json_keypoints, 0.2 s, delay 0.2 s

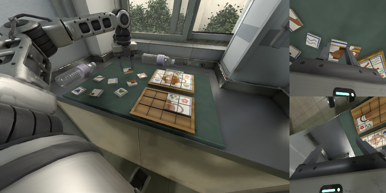R 399 -100 261, 0 0 -100, 0 100 0, 110. L 459 401 64, 1 0 -100, 84 -55 0, 46. Base. Head 34 42. Camera 109 47 299, 61 42 -67, 56 -83 0
{"right": {"points": [399.2, -99.6, 380.5, 399.0, -164.5, 260.5, 399.1, -34.5, 260.5]}, "left": {"points": [458.6, 400.7, 183.6, 486.9, 382.8, 63.7, 431.6, 419.0, 63.5]}, "base": [0.0, 0.0, 0.000], "head": [0.600, 0.734]}

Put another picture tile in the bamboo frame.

{"right": {"points": [399.1, -99.6, 380.9, 398.9, -164.5, 260.8, 399.0, -34.5, 260.9]}, "left": {"points": [419.2, 306.8, 185.2, 448.5, 311.4, 65.1, 389.2, 301.8, 65.3]}, "base": [-0.1, 0.0, 0.000], "head": [0.598, 0.733]}
